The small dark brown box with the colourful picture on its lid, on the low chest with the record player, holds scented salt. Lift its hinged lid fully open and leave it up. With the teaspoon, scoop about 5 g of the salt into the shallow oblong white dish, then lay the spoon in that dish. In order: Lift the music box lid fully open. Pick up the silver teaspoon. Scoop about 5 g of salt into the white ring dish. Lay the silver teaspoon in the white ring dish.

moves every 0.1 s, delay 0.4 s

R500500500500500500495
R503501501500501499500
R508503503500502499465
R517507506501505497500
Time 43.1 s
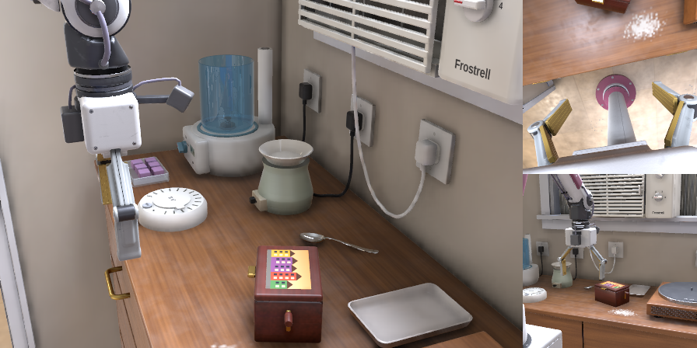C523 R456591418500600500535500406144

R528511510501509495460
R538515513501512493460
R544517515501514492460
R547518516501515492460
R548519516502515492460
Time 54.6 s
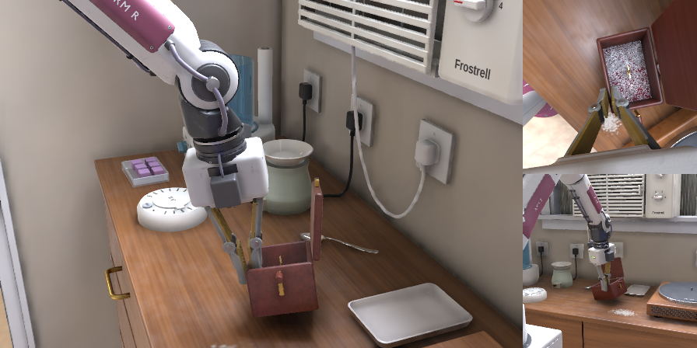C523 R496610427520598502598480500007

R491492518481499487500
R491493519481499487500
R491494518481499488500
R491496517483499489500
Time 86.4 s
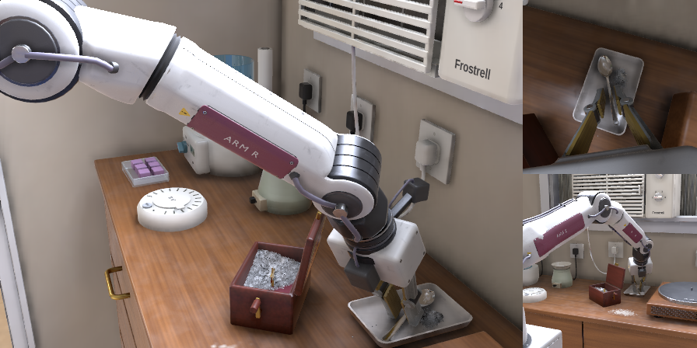C523 R549625423538586534575493435019

R481443494499500502500
R479440494499500503513
R477438493
R476438492500500501515
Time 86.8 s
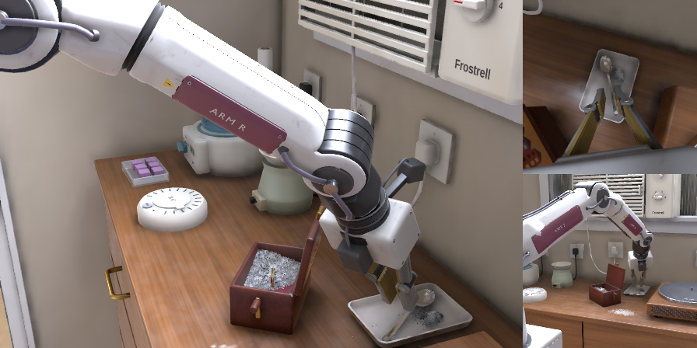C523 R545616421537586534575493434025

R475441491500500499500
R476445491501499498504
R480457493
R486469495
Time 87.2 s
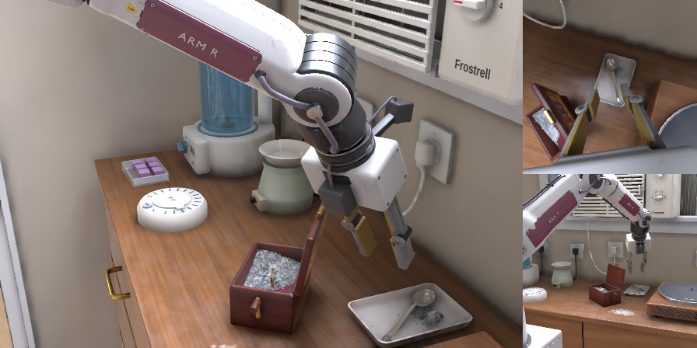C523 R539596418536587533575494434047

R492484498500500500500
hold
R499498500
hold
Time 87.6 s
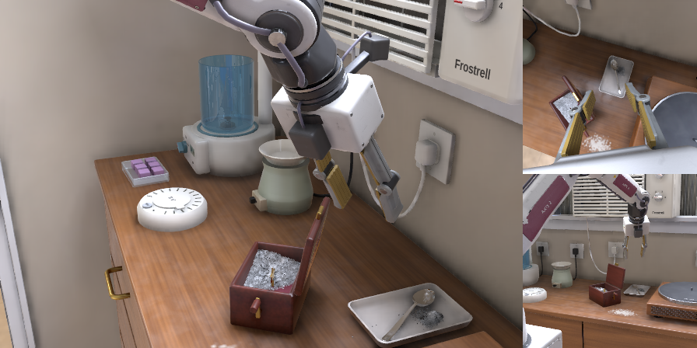C523 R531578416538586534575493434060

hold
hold
hold
hold
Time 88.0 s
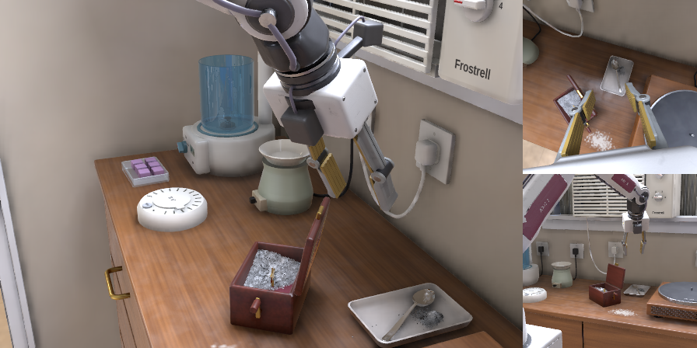C523 R530576415538586533575493434060

hold
hold
hold
hold
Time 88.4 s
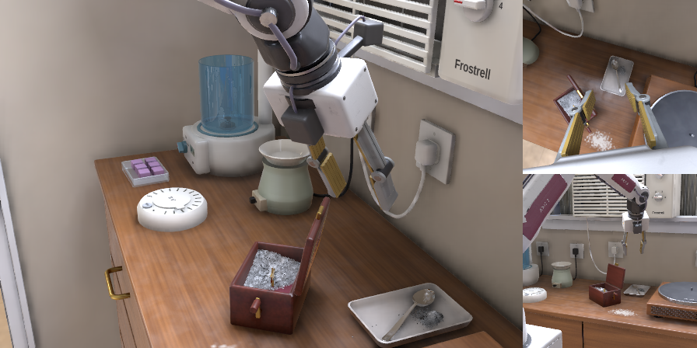C523 R530575415538586533575493434060

hold
hold
hold
hold
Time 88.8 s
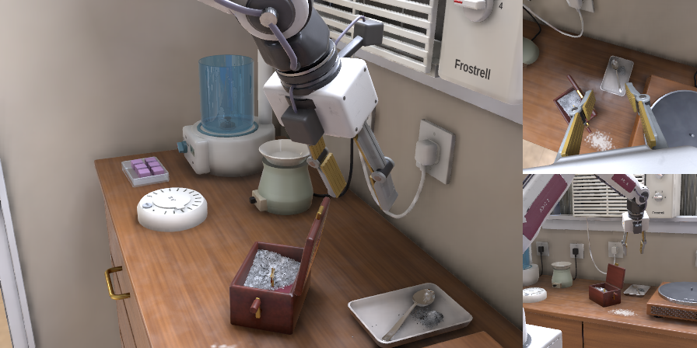C523 R530575415538586533575493434060

done
